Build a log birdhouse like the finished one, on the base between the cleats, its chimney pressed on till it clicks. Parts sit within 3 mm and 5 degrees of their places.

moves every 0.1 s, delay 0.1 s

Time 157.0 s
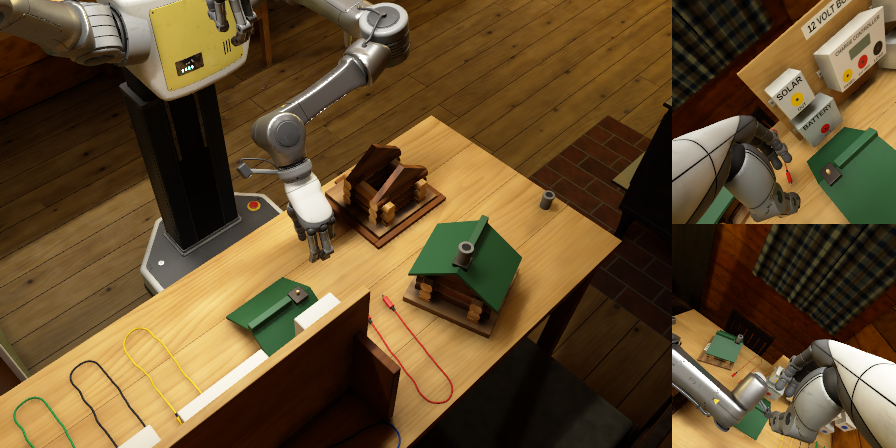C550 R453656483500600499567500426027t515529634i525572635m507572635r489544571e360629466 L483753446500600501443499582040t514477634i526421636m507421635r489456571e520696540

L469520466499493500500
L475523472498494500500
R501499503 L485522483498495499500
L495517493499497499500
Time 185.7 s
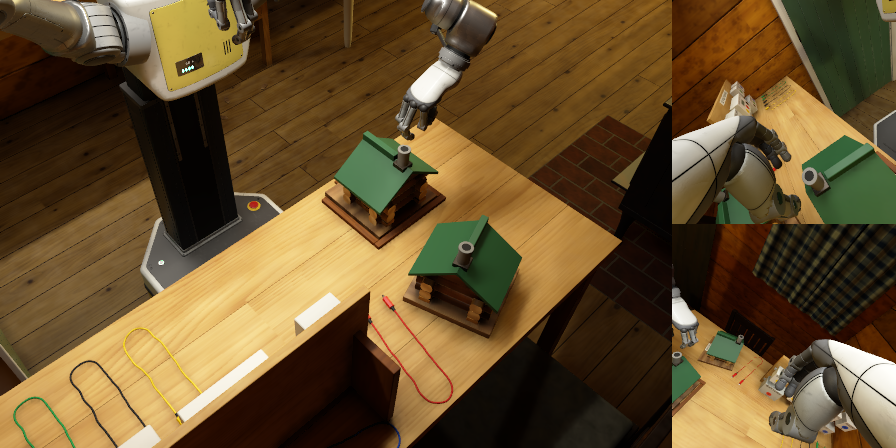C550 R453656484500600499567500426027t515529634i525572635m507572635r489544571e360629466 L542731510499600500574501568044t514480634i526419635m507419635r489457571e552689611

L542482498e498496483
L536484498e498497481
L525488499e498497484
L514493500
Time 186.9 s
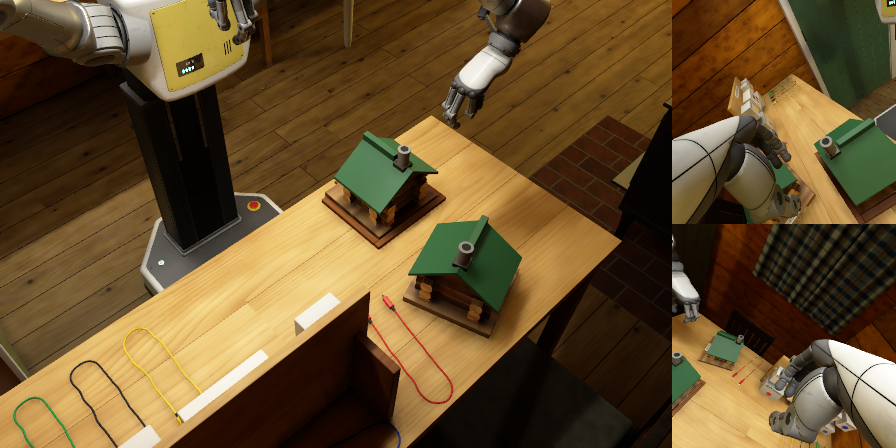C550 R453656484500600499567500426027t515529634i525572635m507572635r489544571e360629466 L562723509499600500574500568044t514480634i526419635m507419635r489457571e551686603

hold
hold
hold
hold
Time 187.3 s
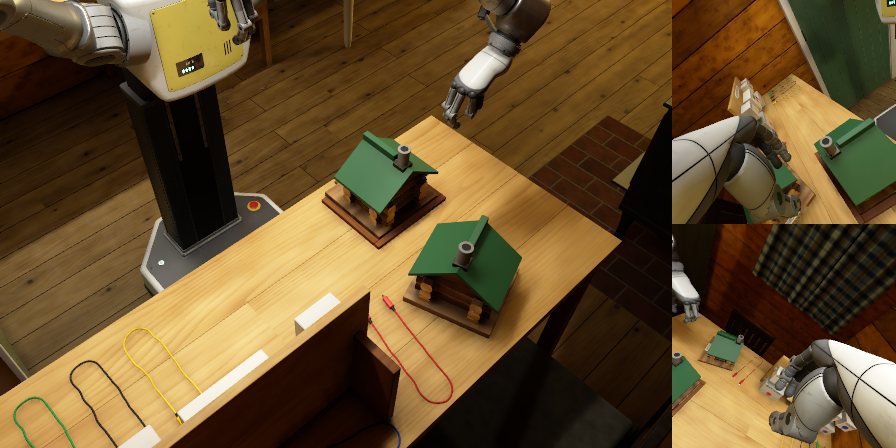C550 R453656484500600499567500426027t515529634i525572635m507572635r489544571e360629466 L562723509499600500574500568044t514480634i526419635m507419635r489457571e551686603

done
